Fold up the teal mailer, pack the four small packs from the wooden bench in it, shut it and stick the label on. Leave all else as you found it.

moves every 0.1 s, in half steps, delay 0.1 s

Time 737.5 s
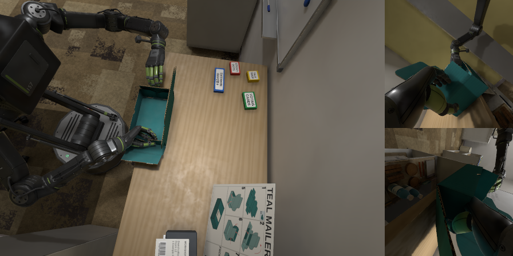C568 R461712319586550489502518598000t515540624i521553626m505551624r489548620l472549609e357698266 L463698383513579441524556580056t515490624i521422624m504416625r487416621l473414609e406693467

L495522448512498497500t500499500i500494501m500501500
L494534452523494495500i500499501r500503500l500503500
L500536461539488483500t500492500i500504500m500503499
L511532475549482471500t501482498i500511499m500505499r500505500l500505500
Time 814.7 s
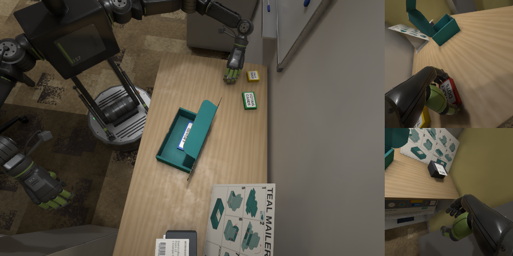C568 R399681266506600493567491427035t515521624i521572625m504572625r488572622l473574609e315670308 L551718414499600496527505596070t515494625i521409626m504409625r488408622l473411609e499667477

L498436500i500511500m500505499
L494430499
L486436491500492500500
L468446474500478500500
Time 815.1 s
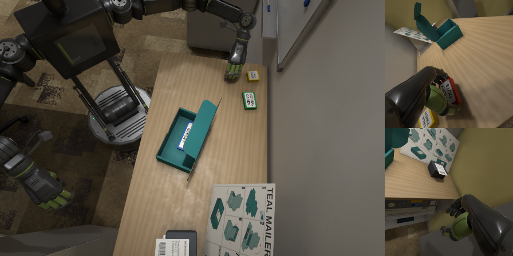C568 R399681266506600493567491427035t515521624i521572625m504572625r488572622l473574609e315670308 L551708413498600495527505596070t516493625i521409626m504409625r487408622l473411609e499665478

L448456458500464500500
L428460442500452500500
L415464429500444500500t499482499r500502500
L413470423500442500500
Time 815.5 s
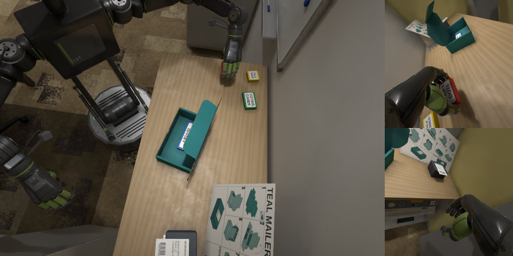C568 R399681266506600493567491427035t515521624i521572625m504572625r488572622l473574609e315670308 L539697403500600496496504600070t516493625i521409626m504409625r487408622l473411609e495661488

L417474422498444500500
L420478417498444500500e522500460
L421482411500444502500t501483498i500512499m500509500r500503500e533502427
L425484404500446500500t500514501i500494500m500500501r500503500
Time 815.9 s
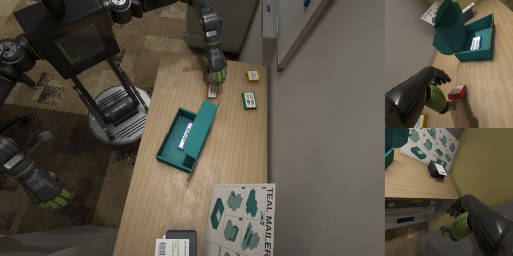C568 R399681266506600493567491427035t515521624i521572625m504572625r488572622l473574609e315670308 L521692384502600496455505589046t515477624i521420626m504413625r487410622l473411609e499661479

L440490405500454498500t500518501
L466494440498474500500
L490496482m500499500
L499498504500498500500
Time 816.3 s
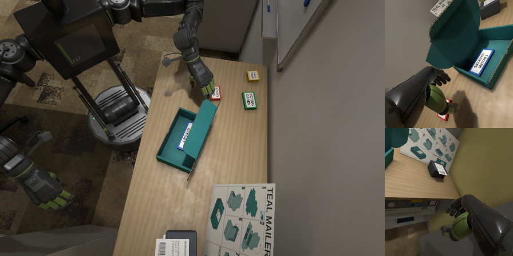C568 R398681265506600493567491427035t515521624i521572625m504572625r488572622l473574609e315670308 L510690368503600496433505574064t515492625i521413626m504413626r487412622l473411609e503662462

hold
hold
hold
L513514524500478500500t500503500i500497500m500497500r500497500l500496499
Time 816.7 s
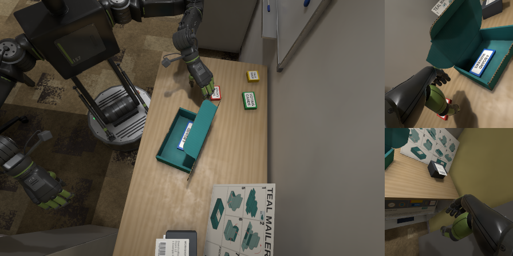C568 R398681266506600493567491427035t515521624i521572625m504572625r488572622l473574609e315670308 L510690368504600496433505574065t515493625i521413626m504413625r487413622l473411609e504662462

L529530549500454500500
L540540559500440500500t500503500m500497500r500497500
L545544556500436500500
L554544539500436500500
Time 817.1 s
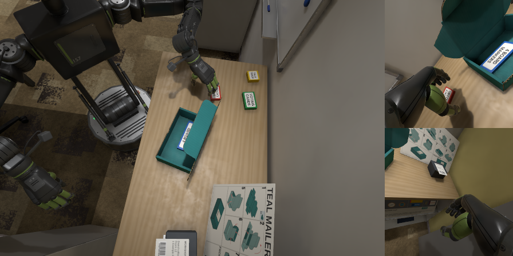C568 R398681266506600493567491427035t515521624i521572625m504572625r488572622l473574609e314670308 L516696376504600498414505552071t515496625i521410626m504410625r487410622l473409609e503664466

L560544523500436500500
L557540510502442500500
L553532507502450498500
L531516503500472498500e503502475
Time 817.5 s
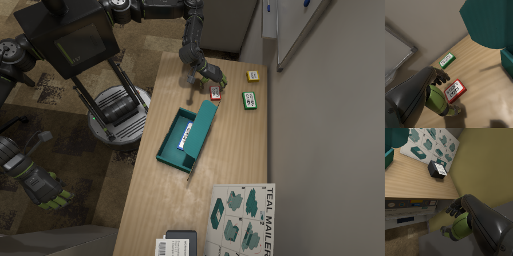C568 R398681266506600493567491427035t515521624i521572625m504572625r488572622l473574609e315670308 L529706382504600500400504507072t515497625i521410626m504410625r487409622l473409609e503668461

L509504502
hold
hold
L500520500500500500500i500498500r500502500l499500500
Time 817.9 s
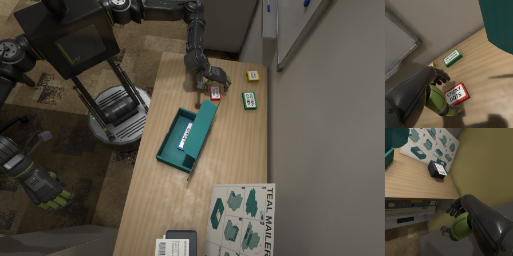C568 R398681266506600493567491427035t515521624i521572625m504572625r488572622l473574609e314670308 L533709383505600500400505494072t515497625i521410626m504410625r487409622l473409609e504668458

L500542498t500496500i500501500m500501500r500504500l500503501
L500544500i500503500m500504500r500504500
L500534500500498500500
L498516502i500503500m500503500
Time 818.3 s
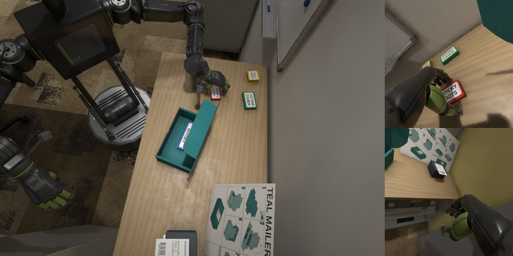C568 R398681266506600493567491427035t515521624i521572625m504572625r488572622l473574609e315670308 L533716383505600500400505494068t515494625i521411626m504411625r487413622l473412610e503670458

Lt500495500i500501500
Lt501487500i500505500m500503500
Lt501486499i500506500m500504499r500504500l499503499
Lt501482498i500509499m500506499r500506500l499504499
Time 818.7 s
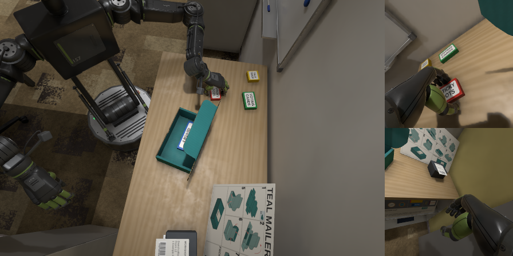C568 R398681266506600493567491427035t515521624i521572625m504572625r488572622l473574609e315670308 L533718383505600500400505493061t515490625i521414626m504414625r487413622l473413610e503671458

Lt501482497i500511499m500508499r500509500l499507499
Lt501484497i500511499m500509500r500508500l500506500
Lt501483497i500511499r500502500l500506500
Lt500482496i500511498m500508499r500502500l500504500
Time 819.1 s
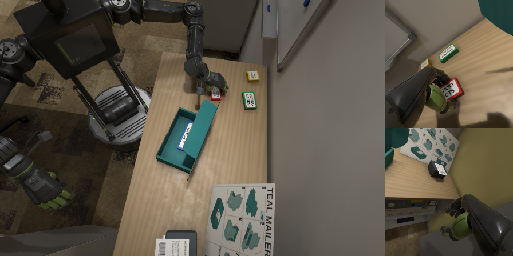C568 R398681266506600493567491427035t515521624i521572625m504572625r488572622l473574609e315670308 L533718383505600500400505493045t516480624i521421625m504420625r487421622l472421609e503671458

Li500510499m500507499
hold
hold
L500470500
L498438500
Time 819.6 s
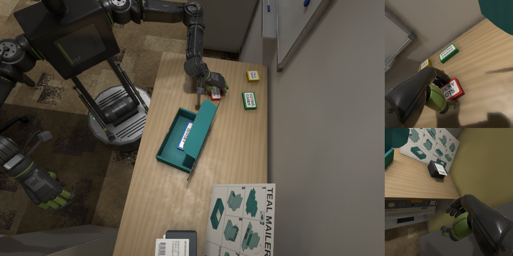C568 R398681266506600493567491427035t515521624i521572625m504572625r488572622l473574609e315670308 L533716383505600500400505493045t516480624i521421625m504421625r487420622l472424609e503671458

L494428499500502500500
L486434493
L463442473500506500500e504482472
L436450453500512500500e504482452
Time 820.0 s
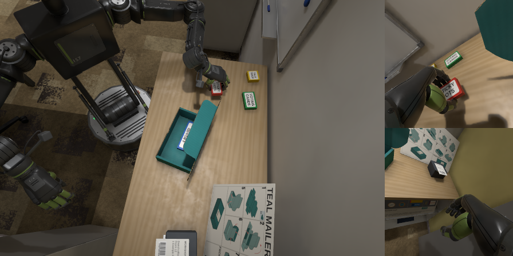C568 R398681266506600493567491427035t515521624i521572625m504572625r488572622l473574609e314670308 L529702380505600500400505495045t516480624i521421625m504421625r487420622l472424609e504666455

L413456431500516498500e501490428
L402464417500518500500e496482409
L406472406500522500500e494454407
L417478402502522500500e483440405
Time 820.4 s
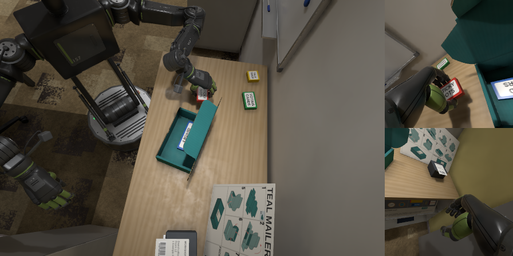C568 R398681266506600493567491426035t515521624i521572625m504572625r488572622l473574609e314670308 L512695365505600499400505507045t516480624i521421625m504421625r487420622l472424609e504664442

L436486397500522500500e478458409
Re500500500 L454498393498522500500e470482410
L461506388498522502500
L463506387500524502500
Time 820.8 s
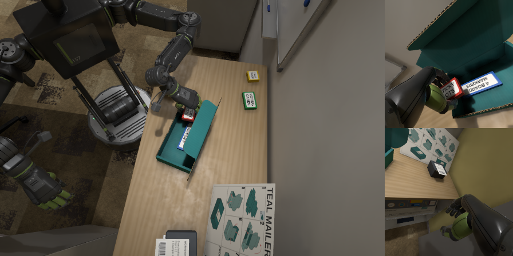C568 R398681265506600493567491426035t515521624i521572625m504572625r488572622l473574609e314670308 L499693341505600499403505524045t516480624i521421625m504421625r487420622l472424609e499655422

L466502395498522500500
L473506416498518498500
L486502454498510498500
L497500488
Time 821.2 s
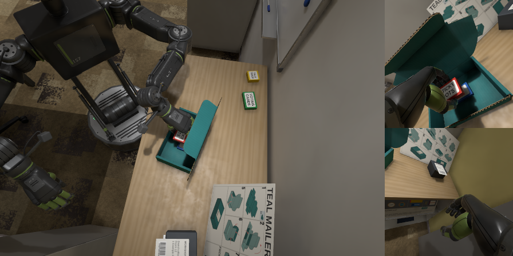C568 R398681265506600493567491427035t515521624i521572625m504572625r488572622l473574609e314670308 L492694319505600499408505538045t516480624i521421625m504421625r487420622l472424609e489655403

hold
R501496504
hold
hold
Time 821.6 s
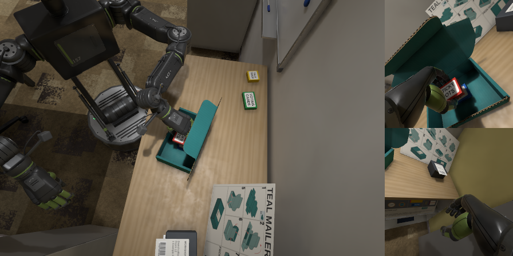C568 R398681266506600493567491427035t515521624i521572625m504572625r488572622l473574609e314670308 L492694319505600498408505538045t516480624i521421625m504421625r487420622l472424609e489656403

L503500503
hold
hold
hold
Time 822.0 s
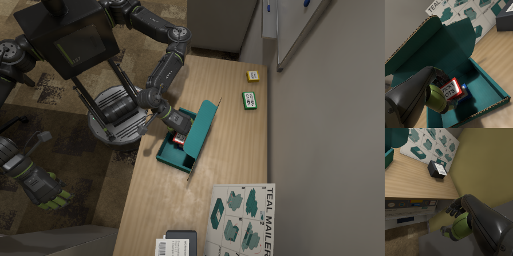C568 R398681265506600493567491427035t515521624i521572625m504572625r488572622l473574609e314670308 L492695319505600498408505538045t516480624i521421625m504421625r487420622l472424609e489656403

L506520499t499482496m501507498
L513542495e500518500
L515554495e500520500
L513552495
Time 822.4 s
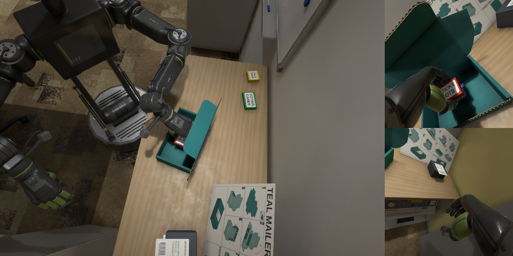C568 R398681265506600493567491427035t515521624i521572625m504572625r488572622l473574609e314670308 L494701318505600498408505538045t516480624i521421625m504421625r487420622l472424609e489658403

L508548498
L502536502
L501528504
L501520504t499487497i500508499m500506499
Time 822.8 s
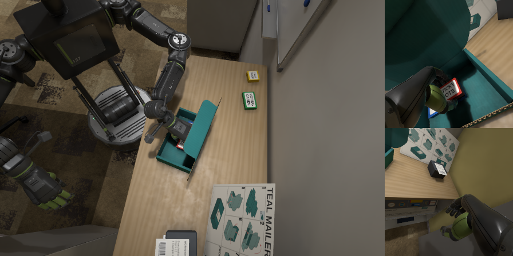C568 R398681265506600493567491427035t515521624i521572625m504572625r488572622l473574609e314670308 L496711317505600498408505538045t516480624i521421625m504421625r487420622l472424609e489663403

L501512504t500495500i500503500m500502500r500501500
Lt500501500i500499500m500499500r500499500l500499500
Lt500503500i500496500m500497500r500496500l500496500
Lt500504500i500495500m500495500r500494500l500494500
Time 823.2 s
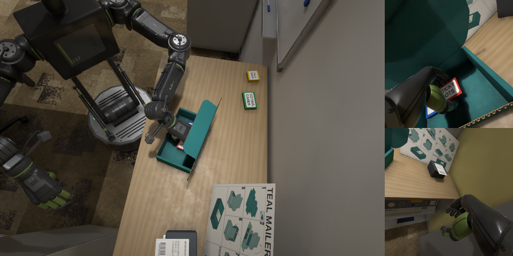C568 R398681266506600493567491427035t515521624i521572625m504572625r488572622l473574609e314670308 L496713317505600498408506538048t515482624i521420626m504419625r487419622l472424609e489664403

Lt500511500i500492500m500492500r500493500l501491500
Lt500509500i500497500m500496500r500497500
Lm500499500
Lt500501500l500498500
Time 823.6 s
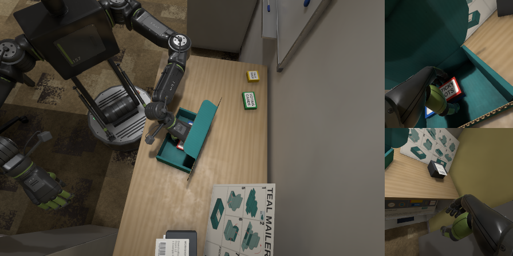C568 R398681265506600493567491427035t515521624i521572625m504572625r488572622l473574609e314670308 L496714317505600498408505538064t515492624i521414626m504414625r487413622l473413609e489665403

hold
Ll500498500
Ll500499500
hold
L500492502
L498460502
L495426505
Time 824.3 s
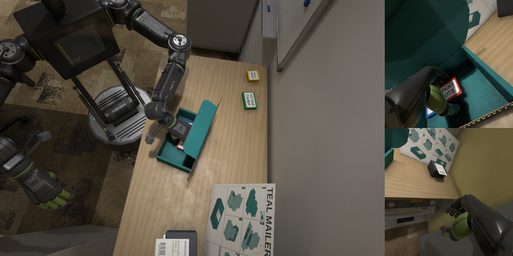C568 R398681265506600493567491427035t515521624i521572625m504572625r488572622l473574609e314670308 L496710317505600498408506538063t515492624i521414626m504414625r487413622l473412609e489663403

L476408513e500454502
L464412524t500506500i500494500m500494500r500494500l500495498e500452502
L484446538t500508500i500493500m500493500r500493500l500493498
L513486557500496502500
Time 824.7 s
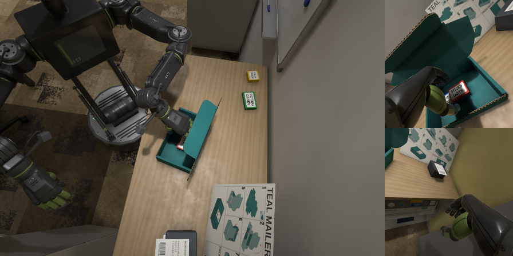C568 R398681266506600494567491427035t515521624i521572625m504572625r488572622l473574609e315671308 L491694322506600498408506538073t515497624i521409626m504409625r487408622l473407608e491655405

L540504587500492502500
L555512617500490500500
L562514634500488500500e549510618
L565514637500486502500e538504627
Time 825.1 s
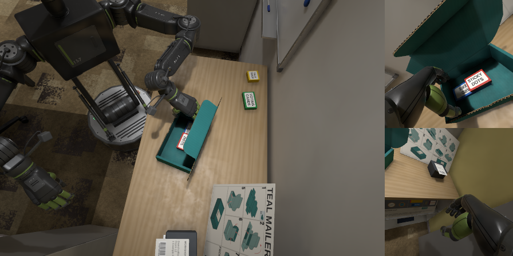C568 R398681266506600493567491427035t515521624i521572625m504572625r488572622l473574609e315670308 L501696345505600498405506531078t515500624i521407626m504407625r487406622l473405607e501657426

L565514627502486502500e527508621
L565516610502488500500e512512610
L575514596500488500500e504506600
L587514587502486500500e499506586
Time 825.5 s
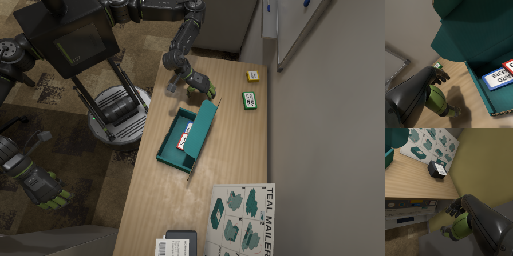C568 R398681266506600493567491427035t515521624i521572625m504572625r488572622l473574609e314670308 L514699368505600498403506523078t515500624i521407626m504407625r487406622l473405607e504658446

L602514582502486500500e493504577
L611516578500484500500
L618516570500484500500
L623516565500486500500
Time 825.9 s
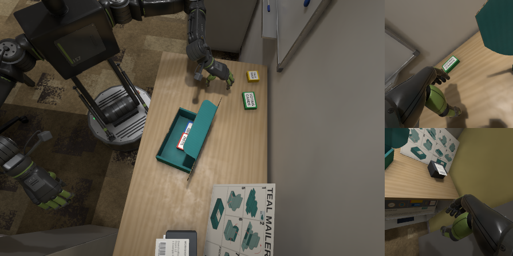C568 R398681266506600493567491427035t515521624i521572625m504572625r488572622l473574609e314670308 L541703387505600500401505510078t515500624i521407626m504407625r487406622l473405607e503660466

L624516563500484500500
L621514557500484498500
L614512551500486498500e504496489
L606510544500488498500
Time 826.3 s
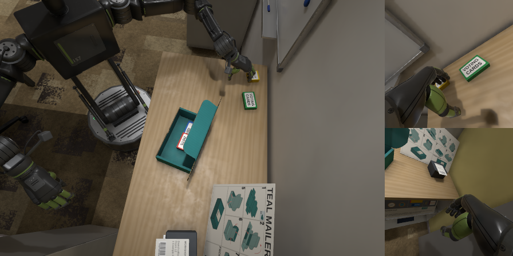C568 R399681266506600493567491427035t515521624i521572625m504572625r488572622l473574609e314670308 L565707399504600500400504500078t515500624i521407626m504407625r487406622l473405607e502661468

L591506539499490496500
L571508533500492498500
L539504518500494498500
hold
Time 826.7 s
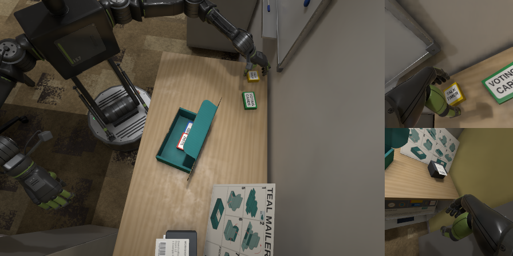C568 R399681266506600493567491427035t515521624i521572625m504572625r488572622l473574609e314670308 L584709408504600501400504493078t515500624i521407626m504407625r487406622l473405607e503662462

hold
L496496499
hold
hold
L497496497
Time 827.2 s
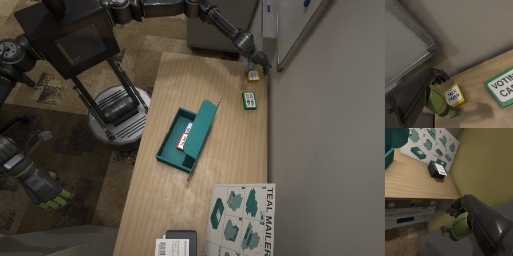C568 R398681266506600493567491427035t515521624i521572625m504572625r488572622l473574609e314670308 L583709408505600501400505492078t515500624i521407626m504407625r487406622l473405607e503662462

hold
hold
hold
L496518499500498500500t500496500i500501500m500501500r500502500l500502501
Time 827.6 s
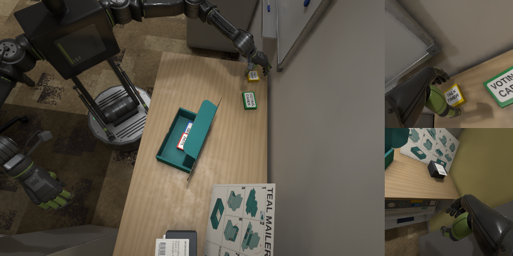C568 R398681266506600493567491427035t515521624i521572625m504572625r488572622l473574609e314670308 L583709408505600501400505493078t515500624i521407626m504407625r487406622l473405607e504662462

L496540499500496500500t500490501i500504500m500502500r500504500l500504502
L496544501t500497500i500501500m500501500
L498534500t500491500i500505500m500504500
L498516500t500499500i500501500m500501500
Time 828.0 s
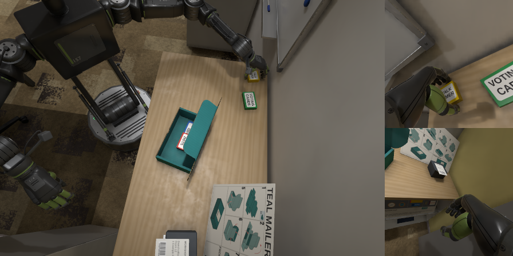C568 R399681266506600493567491427035t515521624i521572625m504572625r488572622l473574609e314670308 L583717407505600501401505491070t515494625i521409626m504408625r487410622l473408608e504664461

Lt500490500i500506500m500503500
L498504502t500503500i500499500m500501500
Lt500492500i500510500m500512500r500511500l500512501
Lt500497500i500505500m500512500
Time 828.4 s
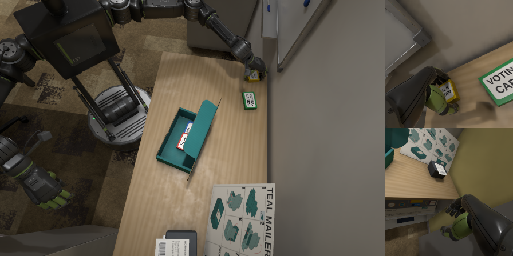C568 R398681266506600493567491427035t515521624i521572625m504572625r488572622l473574609e314670308 L583718407505600500401505491064t515491625i521413626m504411625r487411622l473409609e504665461

Lm500505500r500505499l500504500
Lt501497500i500504500m500503500r500503499l500501499
Lm500501500
Lt500496500m500501500l500502500
